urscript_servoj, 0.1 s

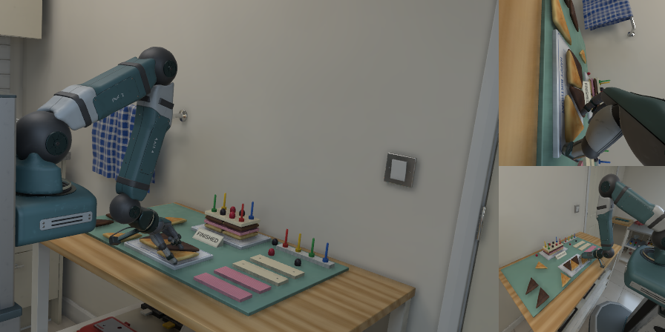R joints -3 55 143 -76 -43, 465 8 44, 46 -39 -80, 79 58 18, 41, tips 16 8 124, 15 85 126, 6 44 74. Torso joints 721. Base. Camera -469 -996 572, 76 63 -19, 65 -75 10
servoj([-0.0495, 0.9638, 2.4950, -1.3305, -0.7479])
rq_move(146)
set_thumb([0.016, 0.008, 0.124])
set_index([0.015, 0.085, 0.126])
set_middle([0.006, 0.044, 0.074])
set_torso([0.721])
set_base([0.000, 0.000, 0.0000])

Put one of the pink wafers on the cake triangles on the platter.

servoj([-0.0406, 1.0165, 2.4983, -1.4675, -0.6838])
rq_move(145)
set_middle([0.006, 0.044, 0.073])
set_base([0.000, 0.000, 0.0001])
